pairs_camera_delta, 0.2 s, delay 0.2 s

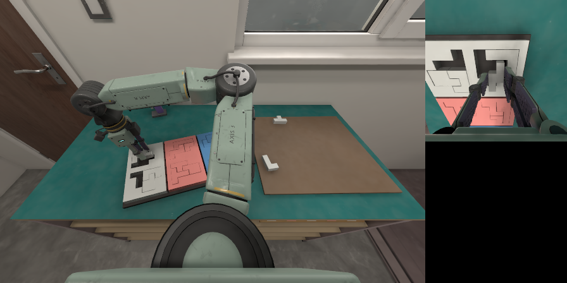R -278 41 556, 12 61 78, -26 -74 62, 31. Base. Head 0 50. Camera 517, 0 -64 -77

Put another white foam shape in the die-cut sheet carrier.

position x=+4 y=+5 z=+10 rotation rx=-1.7 ry=-4.9 rz=+4.2 grip=-1 | head pan=+0.1 tilt=-0.1
